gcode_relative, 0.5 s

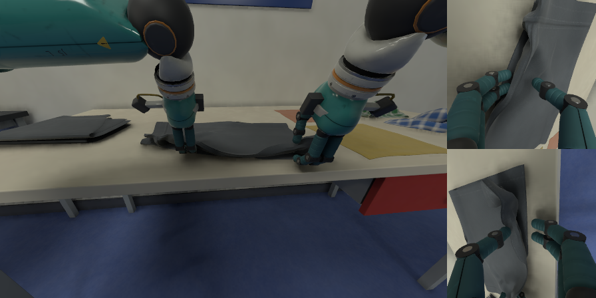R 484 -168 836, 51 1 -86, -86 0 -51, 31, tips 0 -25 145, 12 23 146, -12 23 146. L 543 87 833, 55 7 -83, 83 7 55, 31, tips 0 25 145, 12 -23 146, -12 -23 146. Base. Head 0 26. Camera 192 0 974, 90 0 -44, 0 -100 0

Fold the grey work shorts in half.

T1 G91 G1 X-3.2 Y0.0 Z-4.2 A0.0 B15.4 C0.0 S33.9
T1 M100 (thumb) 0.0 1.4 0.8
T1 M100 (index) 0.0 -1.2 0.7
T2 G91 G1 X-3.5 Y0.1 Z-2.8 A-1.7 B16.4 C0.1 S33.7
T2 M100 (thumb) 0.0 -1.8 0.7
T2 M100 (middle) 0.0 1.6 0.0
